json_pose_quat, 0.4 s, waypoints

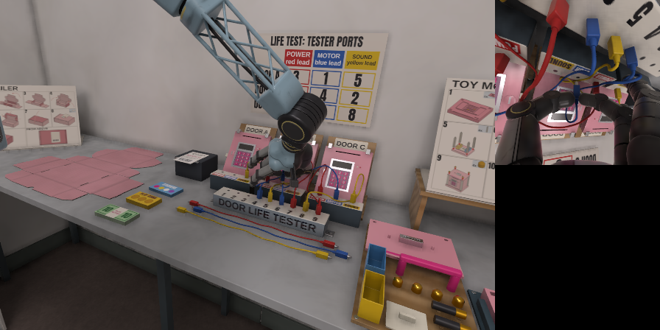R 701 534 96, 17 65 -74, -97 26 0, 5, tips 0 -16 158, 30 88 178, 0 12 160, -30 95 176. Base. Camera 375 -188 402, 27 90 -34, 96 -27 5
{"arm": {"position": [0.701, 0.534, 0.096], "rotation": [0.288, -0.566, 0.740, 0.222], "gripper": 0.005, "thumb": [0.000, -0.016, 0.158], "index": [0.030, 0.088, 0.178], "middle": [0.000, 0.012, 0.160], "ring": [-0.030, 0.095, 0.176]}, "base": [0.000, 0.000, 0.000]}

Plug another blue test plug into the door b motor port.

{"arm": {"position": [0.700, 0.537, 0.093], "rotation": [0.282, -0.569, 0.740, 0.223], "gripper": 0.000, "thumb": [0.000, -0.001, 0.148], "index": [0.030, 0.087, 0.178], "middle": [0.000, -0.012, 0.144]}}
